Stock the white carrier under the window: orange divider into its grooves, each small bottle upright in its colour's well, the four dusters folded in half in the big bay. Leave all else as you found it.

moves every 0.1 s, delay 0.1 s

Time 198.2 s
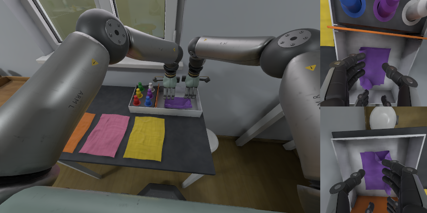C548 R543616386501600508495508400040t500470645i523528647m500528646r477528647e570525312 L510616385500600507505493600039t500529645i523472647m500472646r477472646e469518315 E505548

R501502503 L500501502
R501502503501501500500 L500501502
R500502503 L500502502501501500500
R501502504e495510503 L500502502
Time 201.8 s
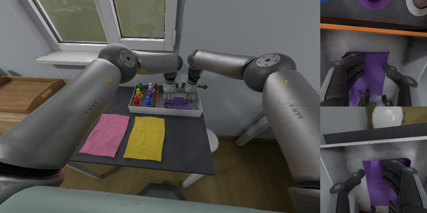C548 R545631390501599511491511401040t500470645i523528647m500528646r477528647e571537315 L511630391501600510508490599039t500529645i523472647m500472646r477472646e470534320 E505548

R499499492 L498500494
R499499492 L498500494
R499499493 L498499494
R500499493 L498499494
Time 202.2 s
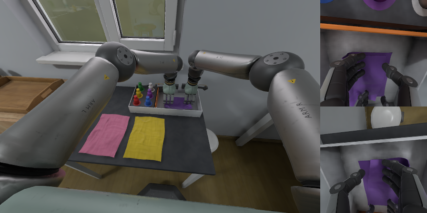C548 R545631388501599511491511401040t500470645i523528647m500528646r477528647e574536314 L511631389501600510508490599039t500529645i523472647m500472646r477472646e469532320 E505548

R499499493 L499499494e498505502
R499499493 L499500493
R499499493 L498500494
R499499493 L498499495
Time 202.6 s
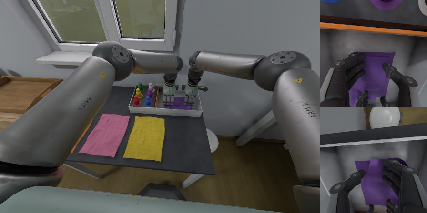C548 R545631385501599511491511401040t500470645i523528647m500528646r477528647e576536314 L510631386501600510508490599039t500529645i523472647m500472646r477472646e466532321 E505548

R499499493 L499499494
R499500493 L499499494
R499500493 L499499494
R499500493 L498500494
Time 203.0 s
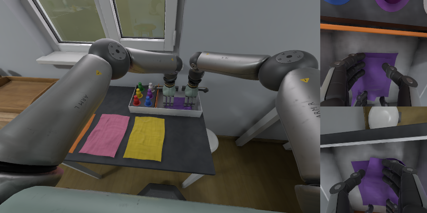C548 R544631383501599511491511401040t500470645i523528647m500528646r477528647e578535313 L510631385501600510508490599039t500529645i523472647m500472646r477472646e465531321 E505548

R499499493 L498500494e497505502
R499499493 L498499494e497505502
R499499493 L499499494e499503501
R499500493 L499499494e498503501
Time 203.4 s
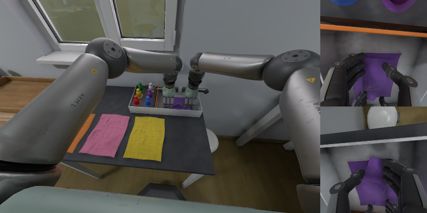C548 R544631380501599511491511401040t500470645i523528647m500528646r477528647e581534312 L510631383501600510508490599039t500529645i523472647m500472646r477472646e463531322 E505548

R499499494 L499499494e497502501
R499499494 L499500494e498503501
R499499493 L499499494e498503501
R499500492 L498500494e497505502
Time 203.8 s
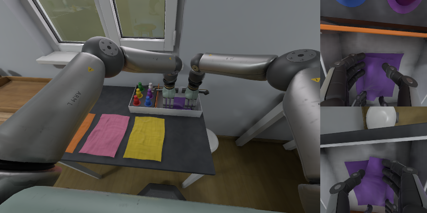C548 R544632378501599511491511401040t500470645i523528647m500528646r477528647e583534312 L510631380501600510508490599039t500529645i523472647m500472646r477472646e461531322 E505548

R499499494 L499499495e498506502
R499499496 L499499496e500504501
R499499497 L499499497
hold
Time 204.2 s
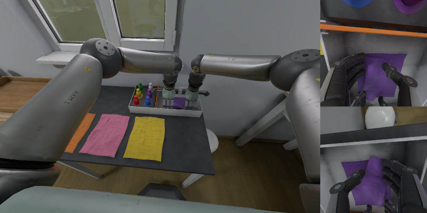C548 R544632376501599511491511401040t500470645i523528647m500528646r477528647e584534311 L510631379501600510508490599039t500529645i523472647m500472646r477472646e459532323 E505548

hold
hold
R500498499 L499498499
R500496499t500501500 L499495499t500499500i500501500m500501500r500501500
R499493500i500499500m500499500r500499500 L499491499t500497500i500502500
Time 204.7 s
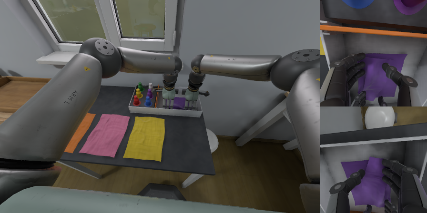C548 R544631376501599511491511401040t500470645i523528647m500528646r477528647e584534311 L510631379501600510508490599039t500529645i523472647m500472646r477472646e459531323 E505548

R499491500r500498500 L500487500501501500500t500499500
R499490500t500503500i500498500 L500488502502501500500t500498500m500501500r500501500
R500491500t500502500m500499500 L500490504502500500500t500492498i500504499m500505499r500504499
R500492501501500500500t500501500i500499500 L501493508503500500500t500497500i500503500m500503500r500503500
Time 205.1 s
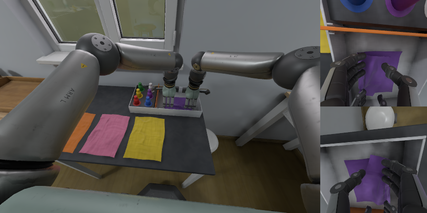C548 R544628377501599511491511401037t500472645i523526647m500527646r477526647e584532311 L510626380501599512509488599035t500527645i523474647m500474646r477474646e459529322 E505548

R499492502503500499500t500507498i500496499m500496499r500496499 L503495510504500500500t500496500i500505500m500504500r500504500
R499493504505500499500t500502500i500499500m500499500r500498500 L503496510505500499500t500497501m500504501r500504501
R499493505506500499500t500504500i500496500m500496500r500495500 L502496511505500499500t500496500i500505500m500504500r500504500
R499494505506500500500t500503501i500496501m500496501 L502496511505500499500t500496500i500505500m500505500r500505500
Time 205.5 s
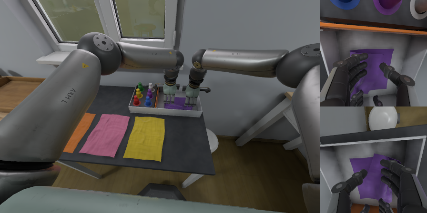C548 R544625379502599517491517402032t500476645i523524646m500525646r477524646e585530310 L511624385502598518509482598026t500522645i523479647m500479647r477478647e460528322 E505548

R500494506506500500500t500504500i500495500r500495500 L503496510505500499500t500495500i500505500m500505500r500505500
R501496504505500499500t500505500i500495500m500495500r500495500 L502497507504500500500t500497500i500501500m500502500r500501500
R500497502503500499500t500505500i500495500m500495500r500495500 L500498504503500500500t500490496i500505498m500505498r500505498
Rt500502500i500498500m500498500r500499500 L500499502t500499500i500501500m500502500r500502500
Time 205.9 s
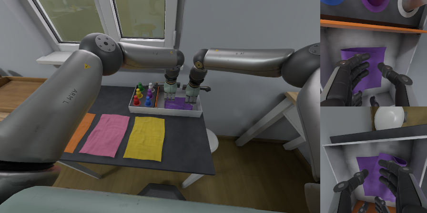C548 R544624381503597524491524403022t500480645i523519647m500520647r477518647e587529309 L512623389502597524509476597017t500517644i523483646m500483646r477482646e461529322 E505548

R499499499501500500500t500510497i500495499m500494499r500495499 Lt500495498i500503499m500503499r500503499
Rt500501500i500498500m500497500r500499500 Lt500503502i500499501m500499501r500499501
Rt500505498i500496499m500497499r500497499 Lt500500501i500500501m500500501r500500501
Rt500497501i500500501m500500501r500500501 Lt500503502i500499501m500499501
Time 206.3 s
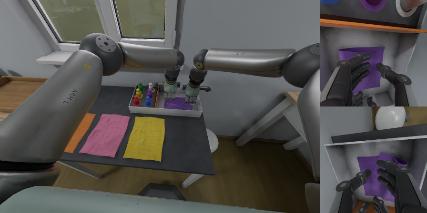C548 R544624381502597524491525403013t500485644i523515646m500516646r477516646e587529309 L512623390502597524509476597014t500516644i523484646m500484646r477484646e461529322 E505548

Rt500498501i500501500 Le500509502
Le498516504
Lt500501500e497520505
Rm500500499 Le497519504
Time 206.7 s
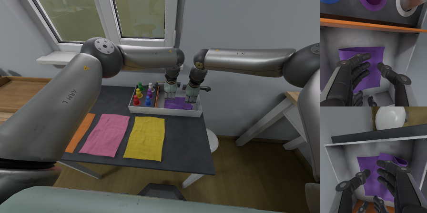C548 R544623381502597524491525403016t500483645i523516646m500516647r477516647e587529309 L513623390502597524509475597016t500517645i523484647m500484647r477484647e459533323 E505548

R499499499 Le499521504
L499499498e499519503
Le499518502
L499500498e501521502
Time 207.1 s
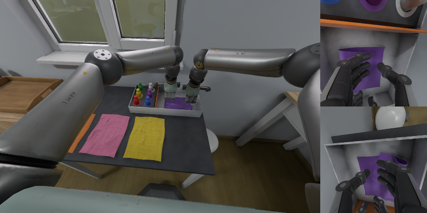C548 R544623381502597524491525403015t500483645i523516646m500516646r477516647e587529309 L512623390502597525509475596016t500518645i523484647m500484647r477484647e457540325 E505548

Le503517501
R500500499500501500500 L500501499
R500501499500503500500 L501501500500501500500
R500501500500506500500 L502501501500502500500e509498498
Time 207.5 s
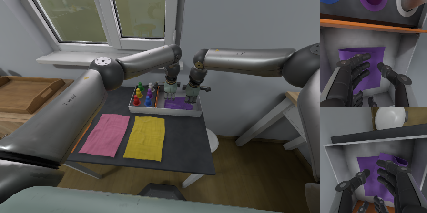C548 R544623381503597524489525404016t500483645i523516646m500516646r477516647e587529309 L513623390502597524510475596016t500518645i523484647m500484647r477484647e458545325 E505548

R501503500500507500500 L503503502500503500500e512497497
R501504500500508500500 L504503504500503499500e513498497
R501504500500509500500 L504502504500503499500e513501497
R501503501500508500500 L504503503500503500500
